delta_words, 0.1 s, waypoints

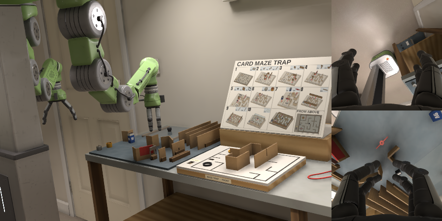R -83 360 1603, 0 100 -1, -3 1 100, 26, tips 19 -21 146, 18 20 147, -18 21 146, -18 -20 146. L -557 325 1834, 0 100 0, 97 0 23, 126, tips 18 74 147, 18 -74 147, -18 -74 147, -18 74 147. Base. Camera 462, -2 18 98, 99 10 0

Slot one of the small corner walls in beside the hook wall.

R left 21 down 21 away 23 cw 2 close 1t500500500i500500500m500500500r500500500 L right 0 B501500500
